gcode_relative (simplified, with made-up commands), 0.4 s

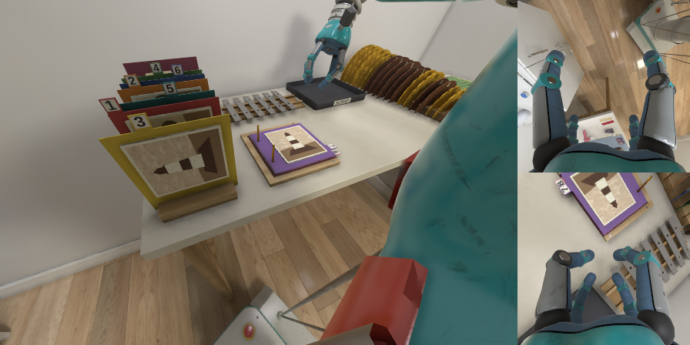R 376 -517 83, -5 51 -86, 98 -16 -15, 40, tips 0 -27 123, 27 0 123, 0 27 123, -26 0 123. L 344 467 347, 0 1 -100, 0 -100 -1, 126, tips 0 73 123, 73 0 123, 0 -73 123, -73 0 123. Base. Head -45 46. Camera 133 -57 247, 49 -49 -72, -71 -71 0

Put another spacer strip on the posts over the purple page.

T1 G91 G1 X50.5 Y-6.8 Z-9.2 A-14.9 B-3.3 C17.3 S40.2
